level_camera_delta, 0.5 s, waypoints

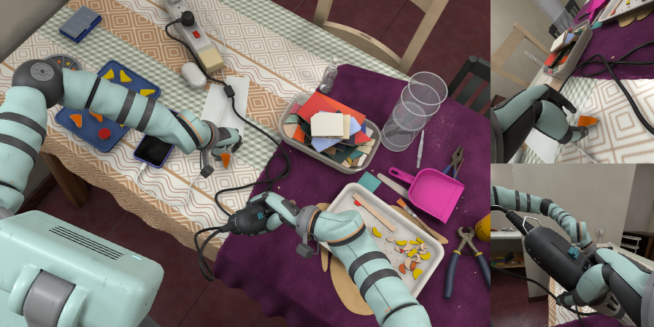R 68 1007 367, -73 66 -16, -40 -23 89, 15, tips 9 14 106, 16 45 102, 4 36 94. L 30 1130 575, -1 100 0, -82 0 -57, 17, tips 13 -19 104, 13 -59 105, 5 -36 63. Base. Camera 1155, 6 90 44, 100 -7 0

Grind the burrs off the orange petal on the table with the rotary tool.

R500499500500500500486t503517499i501485493m501493493 L500513500499500499501t500500500i500500500m500500500 B500500500
